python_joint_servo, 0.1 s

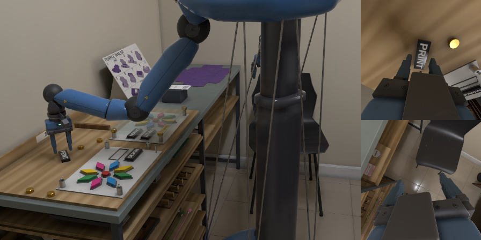R joints 35 7 128 1 -105 -20, 441 -469 971, 41 -28 -87, -29 -94 17, 94. L joints 50 32 77 0 -108 -61, 425 623 873, 0 0 -100, -20 -98 0, 47. Torso joints 658. Base. Camera -1111 1067 1533, 79 -51 -35, -56 -83 -5
right.servo_j([0.616, 0.119, 2.240, 0.009, -1.838, -0.352])
right.gripper.move(0.094)
left.servo_j([0.871, 0.551, 1.339, 0.004, -1.893, -1.067])
left.gripper.move(0.047)
torso.move(0.658)
base.move(0.000, 0.000, 0.000)

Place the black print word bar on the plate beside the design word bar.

left.servo_j([0.869, 0.538, 1.313, 0.005, -1.850, -1.067])
